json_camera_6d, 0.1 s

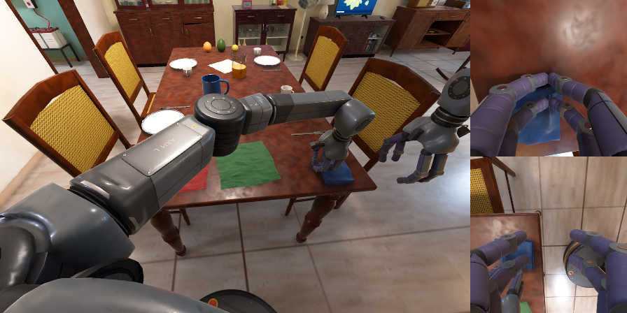R 518 35 593, 0 69 72, 10 72 -69, 65, tips 22 -42 176, 22 42 176, -22 43 176, -22 -42 176. L 352 34 776, -1 57 82, -9 -82 57, 0, tips 22 6 177, 22 -9 177, -22 -8 177, -22 9 178. Camera 1375, 0 -69 -72
{"right": {"position": [0.518, 0.035, 0.593], "rotation": [0.995, -0.072, 0.065, 0.097, 0.720, -0.687], "gripper": 0.065, "thumb": [0.022, -0.042, 0.176], "index": [0.022, 0.042, 0.176], "middle": [-0.022, 0.043, 0.176], "ring": [-0.022, -0.042, 0.176]}, "left": {"position": [0.352, 0.034, 0.776], "rotation": [-0.996, 0.068, -0.061, -0.091, -0.819, 0.566], "gripper": 0.000, "thumb": [0.022, 0.006, 0.177], "index": [0.022, -0.009, 0.177], "middle": [-0.022, -0.008, 0.177], "ring": [-0.022, 0.009, 0.178]}}

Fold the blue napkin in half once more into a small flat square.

{"right": {"position": [0.519, 0.035, 0.593], "rotation": [0.995, -0.072, 0.065, 0.097, 0.720, -0.687], "gripper": 0.065, "thumb": [0.022, -0.042, 0.176], "index": [0.022, 0.042, 0.176], "middle": [-0.022, 0.042, 0.176], "ring": [-0.022, -0.042, 0.176]}, "left": {"position": [0.353, 0.033, 0.773], "rotation": [-0.996, 0.067, -0.062, -0.091, -0.819, 0.566], "gripper": 0.000, "thumb": [0.022, 0.000, 0.174], "index": [0.022, 0.000, 0.173], "middle": [-0.022, -0.001, 0.174], "ring": [-0.022, 0.000, 0.174]}}
